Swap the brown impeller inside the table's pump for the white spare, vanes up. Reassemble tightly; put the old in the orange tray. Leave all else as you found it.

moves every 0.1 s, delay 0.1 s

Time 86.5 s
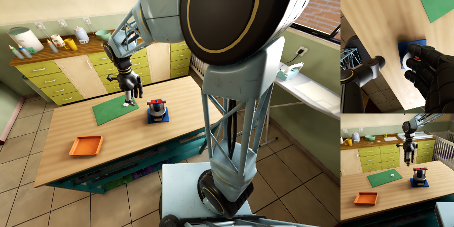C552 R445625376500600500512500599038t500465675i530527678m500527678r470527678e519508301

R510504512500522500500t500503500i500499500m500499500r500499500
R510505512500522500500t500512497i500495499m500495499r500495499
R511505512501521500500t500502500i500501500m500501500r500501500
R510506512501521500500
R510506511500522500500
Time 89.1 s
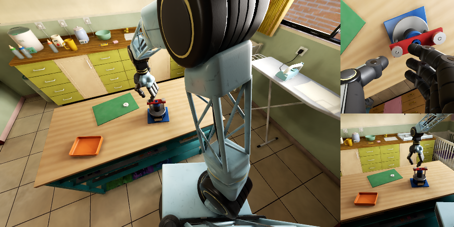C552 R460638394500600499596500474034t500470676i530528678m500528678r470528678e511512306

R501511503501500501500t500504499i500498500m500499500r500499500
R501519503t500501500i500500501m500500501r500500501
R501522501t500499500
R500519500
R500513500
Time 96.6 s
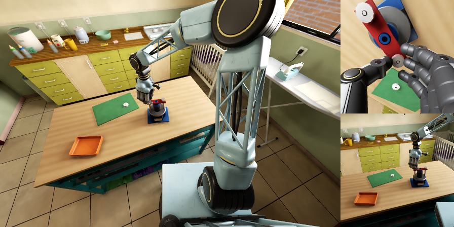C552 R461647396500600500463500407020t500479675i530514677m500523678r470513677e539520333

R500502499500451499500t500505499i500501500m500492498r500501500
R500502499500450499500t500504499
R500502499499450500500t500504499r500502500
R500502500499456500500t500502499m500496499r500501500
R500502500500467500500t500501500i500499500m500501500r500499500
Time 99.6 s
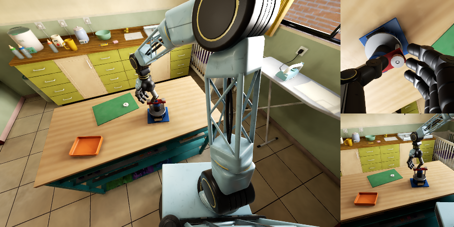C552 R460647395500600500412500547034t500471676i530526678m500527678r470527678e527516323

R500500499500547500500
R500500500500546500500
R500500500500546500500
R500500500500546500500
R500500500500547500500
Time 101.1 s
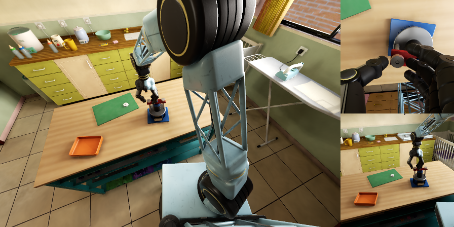C552 R460647395500600499599500511034t500471676i530526678m500527678r470527678e510515312

R501500500500546500500
R501500500500546500500
R500500500500547500500m500499500
R500500500500540499500t500504500i500496500m500496500r500496500
R500500500500530499500t500505500i500495500m500494500r500495500
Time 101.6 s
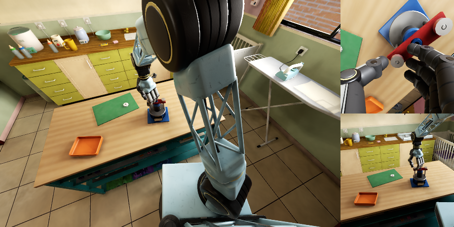C552 R460647395499600500575500434033t500471676i530526678m500527678r470527678e505515308

R500500500500518500500t500505500i500495500r500495500
Rt500502500i500499500m500499500r500499500
Rt500503499i500499499m500498499r500499499
Rt500507498i500497499m500496499r500497499
Rt500511496i500495499m500493498r500495499
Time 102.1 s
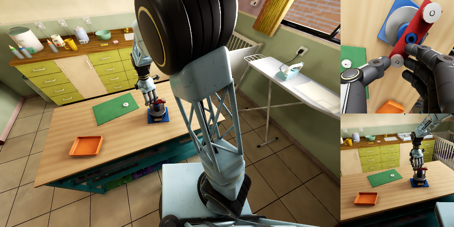C552 R460647395500600500559500419024t500476676i530521678m500523678r470522677e502516307

R501500500500494500500i500495499r500496499
R501500500500485500500t500511497i500495499m500492498r500496499
R501500499500473500500r500497499
R501500499500461500500t500510497m500491498
R501500499500454500500t500509497
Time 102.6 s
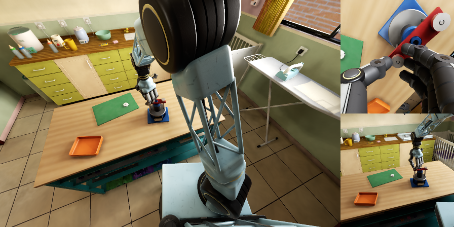C552 R460647395500600500578500438021t500478675i530515676m500523678r470516676e504515308

R501500499500452500500t500507498i500501500m500492498r500500501
R501500500500452500500t500505498m500493498r500501501
R501500500500452500500t500504499i500502501m500494498r500502501
R501500500500452500500t500503499i500502501
R501500500500453500500i500502501m500495499
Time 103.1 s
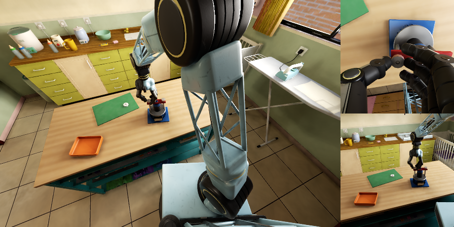C552 R460647395500600500598500519022t500478675i530516677m500523679r470517677e509515311

R501500500500453500500t500503499r500502500
R501500500500453500500
R501500500500453500500m500494498r500501500
R501501500500453500500t500504499
R500501500500453500500t500505499r500499500
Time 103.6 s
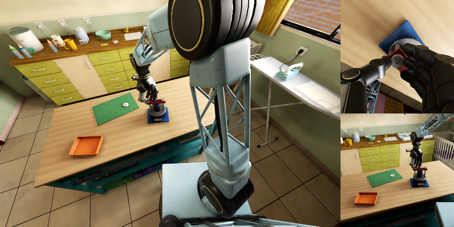C552 R460647395500600500551500586022t500477676i530517677m500522679r470519677e515515315

R500500500500453500500t500506498i500499500
R501500500500453500500m500494498e514500509
R501500500500453500500
R501500500500453500500t500504499
R500501500500453500500
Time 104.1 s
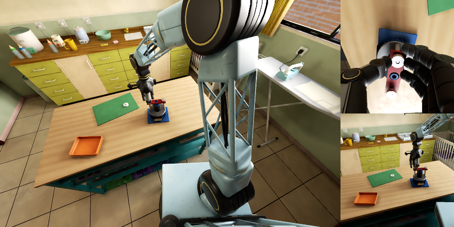C552 R461647395500600500469500595022t500478675i530517677m500522678r470518677e521515319

R500501501500453500500i500501500
R501500501500453500500m500494499
R501500500500453500500
R500501500500453500500
R500501500500453499500t500503499
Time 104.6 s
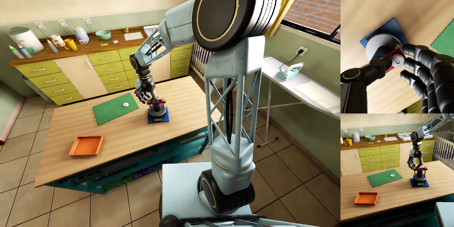C552 R461647395500600500408500539022t500478676i530517677m500523679r470518677e527515322

R500501500500453499500m500494498r500501500
R500501500500453500500t500502499
R500501501499453500500
R500501500500453500500t500503499m500494498
R500501500500453500500t500505499i500499500m500493498r500499500
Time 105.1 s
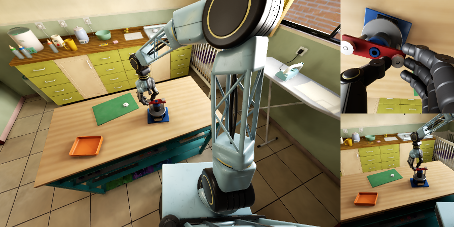C552 R460647396500600500410500456022t500477675i530518677m500523678r470519677e533517328

R501500500500452500500t500507498m500493498r500498500
R500501501500452499500i500498499m500492498
R500501500500451499500t500506498m500493498
R500500500500451500500t500504499i500500499
R500501500500451500500t500503499i500501500m500494498r500501500
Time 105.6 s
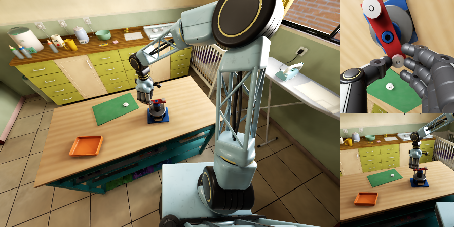C552 R460647396500600500476500403022t500478675i530516677m500523678r470517677e540520334

R500501500500451500500i500502501
R500501500500451500500t500502499e519513518
R500501500500451500500t500504499m500493498
R501501500500454500500t500503499i500499500m500495499
R500501500500464500500t500501500m500499500
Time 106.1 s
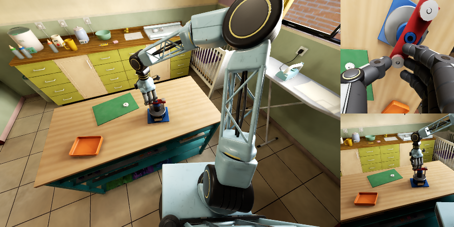C552 R460647395500600500560500420022t500478675i530517677m500523678r470518677e549526342

R500501500500477500500t500499500i500500499m500501500e513512514
R500501500500489500500i500501500r500501500
R501501500t500499500i500502500m500501500r500502500
Rt500499500i500503500m500501500r500502500
Rt500496500i500505500m500504500r500504500
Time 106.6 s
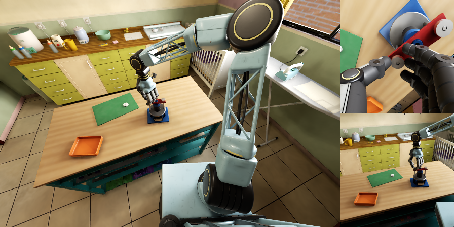C552 R460647396500600500581500441025t500476676i530518677m500524679r470519677e554530347

R500500500500501500500t500494500i500507501r500506501
R500500500500508500500i500506501m500502500r500506501
R500500499500517500500t500498500i500505501
R500499499500530500500r500503500
R500499500500542500500
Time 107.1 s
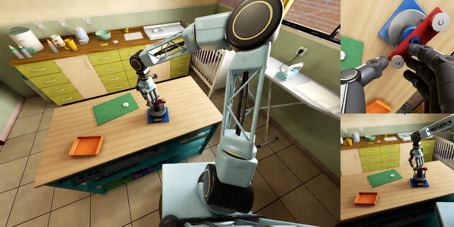C552 R460647395500600500569500428034t500471676i530525678m500528679r470526678e553529346

R500499500500548500500
R501499500500549500500
R501499500500549500500
R500500500500549500500
R500500500500549500500
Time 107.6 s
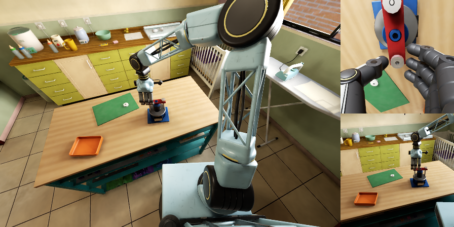C552 R460647395500600500490500400034t500471676i530527678m500528679r470527678e544523337

R500500500500549500500
R501499499500549500500
R500500500500549500500
R500500500500549500500
R500500500500549500500
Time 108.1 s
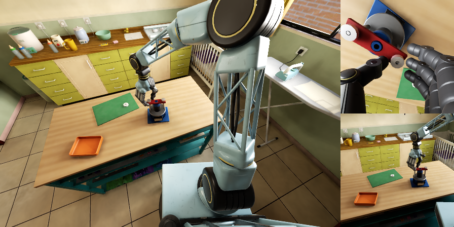C552 R460647395500600500416500445034t500471676i530527678m500528679r470527678e536519330

R501499499500548500500
R501499499500547500500
R501500500500547500500
R500500500500547500500
R500500500500547500500
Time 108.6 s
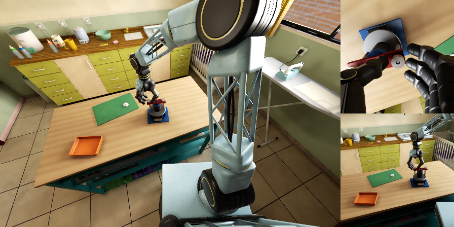C552 R461647395500600500404500528034t500471676i530527678m500528679r470527678e529516325

R500500499500547500500
R500500500500547500500
R500500500500546500500
R500500500501546500500
R500500499501547500500
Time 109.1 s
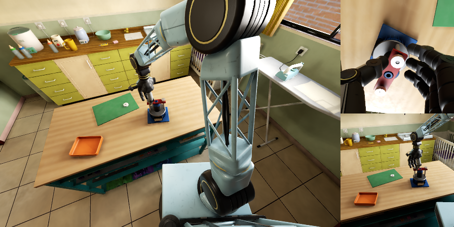C552 R461647395500600500457500590034t500471676i530527678m500528679r470527678e523515320

R499499499500547500500
R500499500500547500500
R500500501500547500500
R500500500500547500500
R500500500500547501500
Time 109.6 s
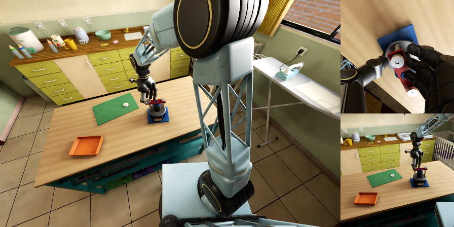C552 R460647395500600500540500591034t500471676i530527678m500528679r470527678e517515316

R500500500500547500500
R500500500500547500500
R499500500500547500500
R501500500500547500500
R501499500500547500500
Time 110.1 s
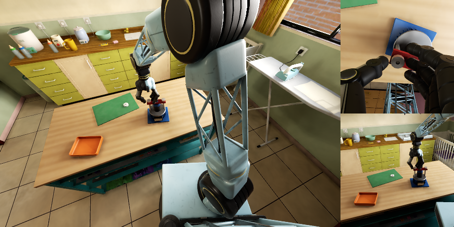C552 R460647395500600500596500530034t500471676i530527678m500528679r470527678e512515313

R500500500500547500500
R500500500500547500500e492501495
R500500500500547500500
R501500500500547500500
R500500499500541500500t500503500i500497500m500495499r500497500
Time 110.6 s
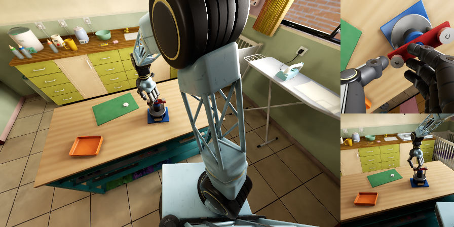C552 R460647395499600500585500447034t500471676i530527678m500528679r470527678e507515310

R500500500500531499500t500505500i500495500m500494499r500496500
R500500500500519499500t500505500m500494500r500496500
R500500500500508500500t500505500i500496500m500496500r500496500
R500500500t500502499i500499500m500499500r500499500
Rt500506497i500498499m500497498r500498499
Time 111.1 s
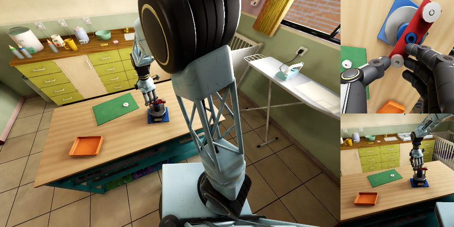C552 R460647395500600500558500418024t500475676i530521678m500523678r470522678e504515307

Rt500510496i500496499m500494498r500497499
R500500500500495500500t500511496i500496498r500496498
R501500500500486500500i500496499m500492498r500496499
R501500499500474500500t500510497i500497499
R501500499500462500500m500491498
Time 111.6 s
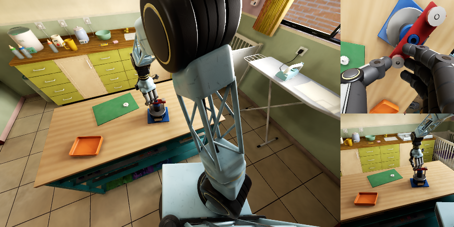C552 R460647395500600500568500427022t500478675i530517676m500523678r470518676e504515308

R501500499500455500500r500499500
R501500499500452500500i500499500r500499500
R501500499500452500500m500491497
R501500500500452500500t500510497m500490497r500499500
R501500500500452500500i500499500
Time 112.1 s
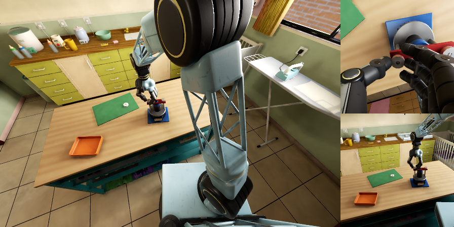C552 R460647395500600500600500499022t500478675i530515676m500523678r470516676e509515311

R501500500500452500500
R502500500500452500500
R502500500500452500500t500508497
R502500500500452500500i500501500
R501500500500453500500t500507498m500491498r500501501
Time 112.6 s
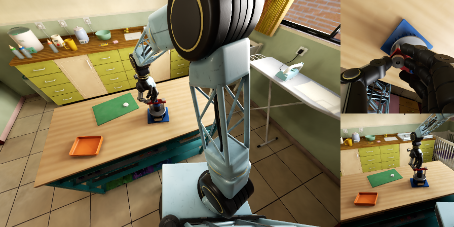C552 R460647395500600500566500575022t500478675i530515676m500523678r470516676e514515315

R501500501500453500500
R501500501500452500500
R501501501500452500500t500507498
R501501500500453500500t500506498i500501501
R501500500500453500500m500492498r500501500
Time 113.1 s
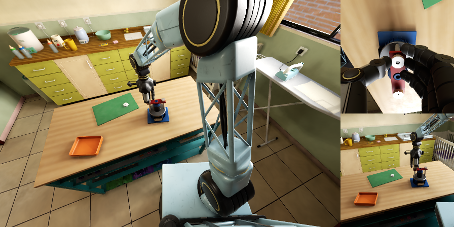C552 R460647395500600500486500599022t500478675i530515676m500523678r470517677e520515318

R501501501500453500500t500505499m500493498
R501501501499453500500i500501500
R501501501499453500500t500504499
R500501501500453500500m500494498r500501500e514503512
R500501500500452500500
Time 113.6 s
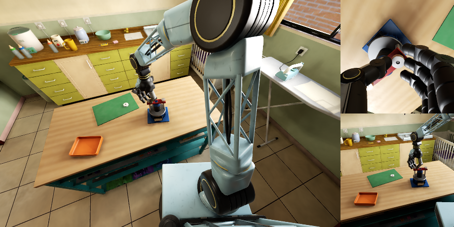C552 R461647395500600500416500555022t500478676i530517677m500523679r470518677e526515322

R500501501500452500500t500504499m500493498
R500501501500453500500
R500501500500453500500t500505499m500492498
R500501500500453500500r500499500
R500501501500453500500
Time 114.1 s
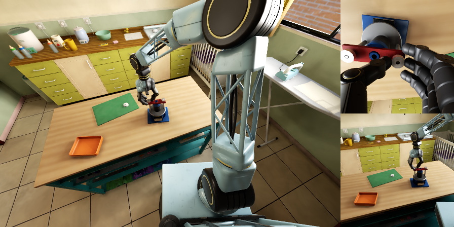C552 R461647395500600500404500473022t500478676i530517677m500523678r470519677e532517327

R500501500500453500500
R500501500500452499500
R500501500500451499500t500503499m500494498r500501500
R500501500500450500500t500502499
R500501500500450500500i500501500
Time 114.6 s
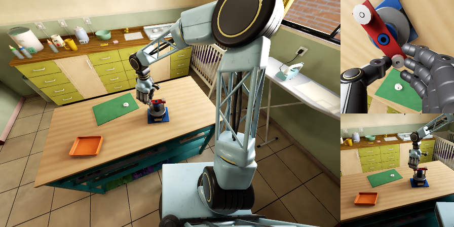C552 R461647396500600500459500409023t500478676i530517677m500523678r470518677e539520333

R500501500500451500500m500493498
R500501500500451500500t500505499i500500501m500492498
R500500500500451500500t500507498i500498500m500491498r500498500
R500499500500450499500e520515519
R500499500500453499500
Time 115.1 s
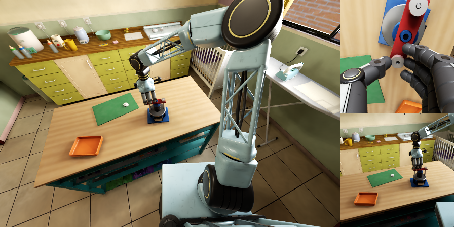C552 R460647396500600500545500411022t500477676i530517677m500523678r470518677e548525341

R501498500500463500500t500505499m500493498r500501500
R501497500500475500500t500503499i500501500m500494498e514512512
R501498500500488500500t500502499i500502500r500502500
R500499500i500502501m500495499
Ri500502501m500496499r500502501
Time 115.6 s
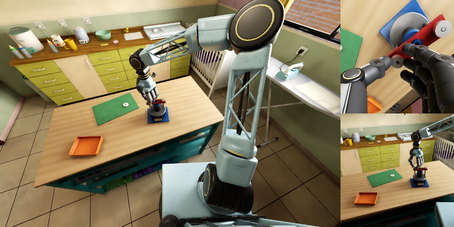C552 R460646395500600500582500443022t500477676i530517677m500522679r470519677e556531348

Rm500495498r500501500
Ri500500499m500496499
R500500500500501500500t500501500i500499500m500499500r500499500
R500501500500503500500t500499500i500500499m500501500
R500501499500505500500i500501500r500501500
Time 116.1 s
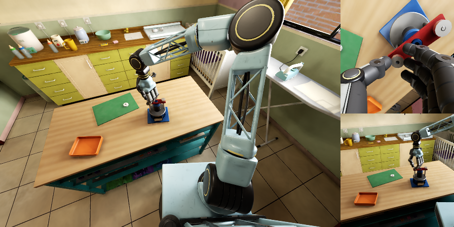C552 R460646396500600500581500441023t500477676i530518677m500523679r470519677e556531348

R500502499500509500500t500498500i500502500m500501500
R500502500500517500500t500498500m500501500r500502500
R500502500500526500500t500496500i500504501m500503500r500504500
R500501499500537500500t500494500i500507501m500504500r500505501
R501500499500546500500t500496499m500503499r500505500
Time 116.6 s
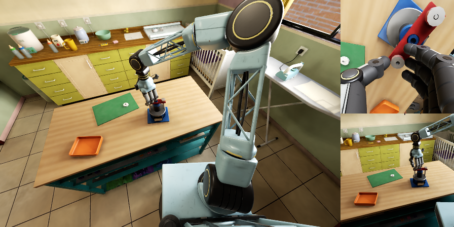C552 R460647395500600500559500420029t500473676i530521678m500526679r470522677e553529346

R500500500500550501500t500498500m500501499
R500499501500550501500i500502500r500502500
R501499501500550500500
R501499500500549500500
R500500499500548500500
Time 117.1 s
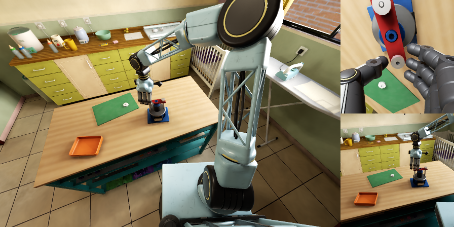C552 R460647395500600500474500403034t500470676i530527678m500527678r470526678e544522337

R500500499500548500500
R500500500500548500500
R500499500500548500500
R501499500500548500500
R501500499500548500500
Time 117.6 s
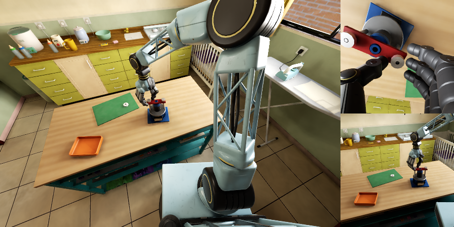C552 R460647395500600500409500458034t500470676i530527678m500527678r470526678e536518330

R500500499500548500500r500501500
R500500499500548500500
R500500500500548500500
R500500500500548500500
R500499500500547500500
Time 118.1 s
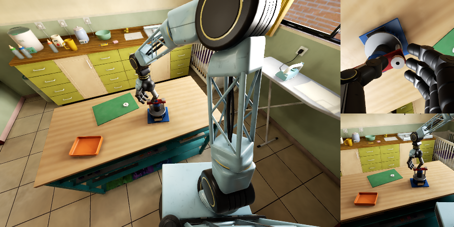C552 R461647395500600500409500542034t500470676i530527678m500527678r470527678e529516324

R500500500500546500500
R500500500501546500500
R500500500501546500500
R500500499500546501500
R500500500500546501500
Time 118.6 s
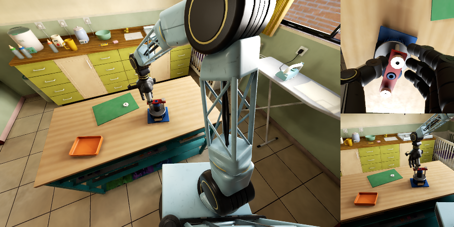C552 R460647395500600500471500596034t500470676i530527678m500527678r470527678e523515320

R500500500500546500500
R500499500500546500500
R500499500500546500500
R501500500500546500500
R500500500500546500500
